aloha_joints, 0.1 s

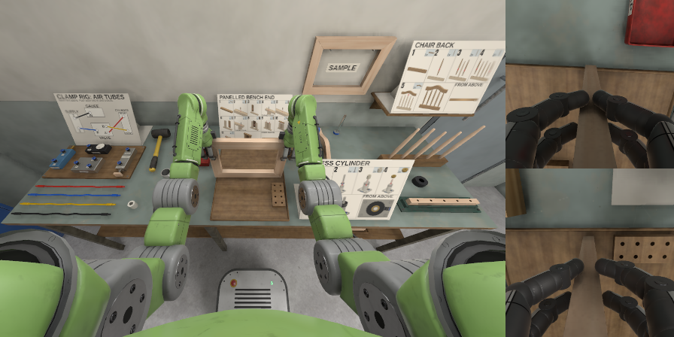R joints -3 24 45 45 124 148 -57, 614 -151 188, 0 7 -100, -100 -2 0, 10, tips 19 -13 147, 18 13 146, -18 19 146, -18 -23 146. L joints 1 19 58 33 128 142 -54, 610 192 195, 1 -5 -100, 100 2 1, 2, tips 19 10 146, 18 -9 145, -18 -17 146, -18 20 146. Torso joints 767. Base. Head 0 54. Camera 106 0 784, 59 0 -81, 0 -100 0
[0.013, 0.338, 1.019, 0.574, 2.226, 2.479, -0.944, 0.02, 0.019, 0.010, 0.146, 0.018, -0.009, 0.145, -0.018, -0.017, 0.146, -0.018, 0.020, 0.146, -0.055, 0.415, 0.785, 0.781, 2.162, 2.590, -0.987, 0.08, 0.019, -0.013, 0.147, 0.018, 0.013, 0.146, -0.018, 0.019, 0.146, -0.018, -0.023, 0.146, 0.767, 0.000, 0.000, 0.000, 0.001, 0.944]

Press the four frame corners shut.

[0.017, 0.340, 1.023, 0.562, 2.220, 2.488, -0.954, 0.26, 0.019, 0.025, 0.147, 0.018, -0.024, 0.146, -0.018, -0.026, 0.147, -0.018, 0.025, 0.146, -0.055, 0.407, 0.793, 0.784, 2.156, 2.598, -0.984, 0.52, 0.019, -0.041, 0.147, 0.018, 0.041, 0.147, -0.018, 0.042, 0.147, -0.018, -0.042, 0.147, 0.767, 0.000, 0.000, 0.000, 0.002, 0.943]
